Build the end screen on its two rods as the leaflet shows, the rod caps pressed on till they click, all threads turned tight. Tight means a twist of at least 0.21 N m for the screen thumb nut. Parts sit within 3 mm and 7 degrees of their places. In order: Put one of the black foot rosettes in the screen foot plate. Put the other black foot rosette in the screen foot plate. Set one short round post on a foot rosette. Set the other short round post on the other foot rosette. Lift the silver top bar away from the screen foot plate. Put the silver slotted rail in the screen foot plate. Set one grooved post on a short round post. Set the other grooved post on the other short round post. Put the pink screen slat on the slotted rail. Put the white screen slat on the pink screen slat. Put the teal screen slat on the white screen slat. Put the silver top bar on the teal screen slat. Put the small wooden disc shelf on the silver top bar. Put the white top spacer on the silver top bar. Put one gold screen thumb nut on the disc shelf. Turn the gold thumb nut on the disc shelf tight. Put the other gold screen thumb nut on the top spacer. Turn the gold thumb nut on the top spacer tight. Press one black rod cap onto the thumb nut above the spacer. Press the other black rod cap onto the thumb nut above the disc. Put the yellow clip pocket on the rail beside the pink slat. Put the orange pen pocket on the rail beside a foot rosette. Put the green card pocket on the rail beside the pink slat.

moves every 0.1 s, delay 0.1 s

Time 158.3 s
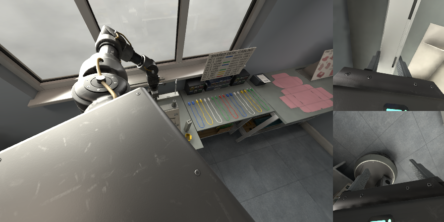C557 R555747152500600500482499402110e586622136 L475684394500600500525500403044e438567379 E555557

L500525500
L500519499
L500513499
L499508499
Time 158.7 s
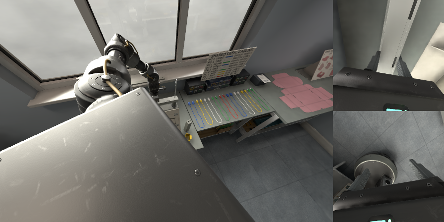C557 R555747151500600499482499402110e585622135 L475696394500600500525500403044e444574379 E555557

hold
hold
hold
L500500500500500500510
hold
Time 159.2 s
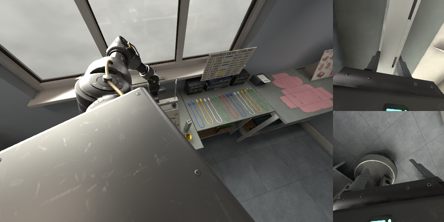C557 R555747151500600499482499402110e586622135 L474699394500600500525500403043e445576379 E555557

hold
L500500500
L500496500
L500489500
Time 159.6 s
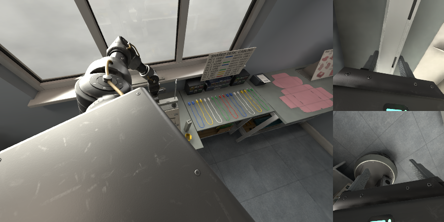C557 R555747152500600500482500402110e585622136 L474699394500600500525500403053e445576380 E555557

L500482500
L500476499
L501476499500497500500
L502478500500492499500
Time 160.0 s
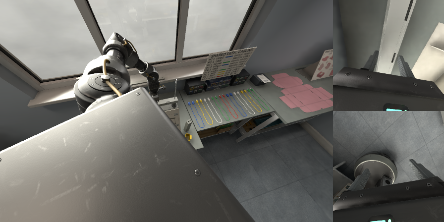C557 R555747152500600500482500402110e585622136 L474692394500600500525500403053e441572380 E555557

L504480500500487498500
L507479499501483497500
L511478499501481497500
L512478499501481498500
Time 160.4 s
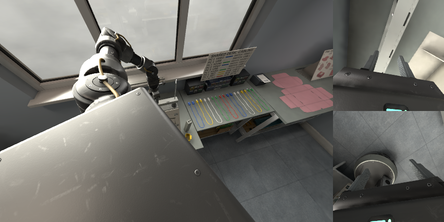C557 R555747152500600500482499402110e585622136 L476683394503600501542500409053e436567379 E555557

L514479498501481498500
L514481498502480498500
L514482498502480498500
L514483498502481498500
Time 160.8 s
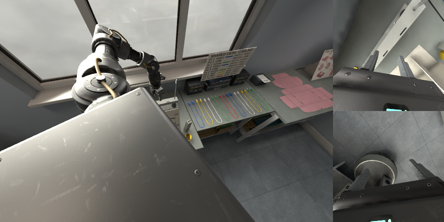C557 R555747152500600500482500402110e585622136 L482674393505600505566500425053e433564378 E555557

L514484497502481498500e504494502
L515485497503481498500
L515486498503481499500
L516487498502481499500
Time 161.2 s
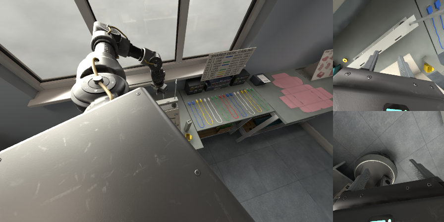C557 R555747152500600500482500402110e586622136 L488667392506599510584500446053e434562379 E555557

L516487497502481499500
L515488497503481499500
L516489496503480499500
L516490496503481500500
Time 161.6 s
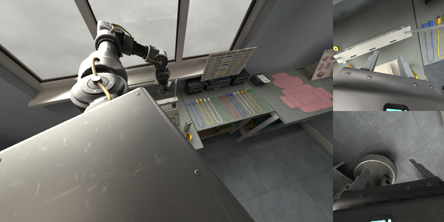C557 R555747152500600500482499402110e585622136 L494661391505599515596500472053e439561380 E555557

L517492496503481500500
L517494496503481500500
L517495495503481500500
L516497494503481500500
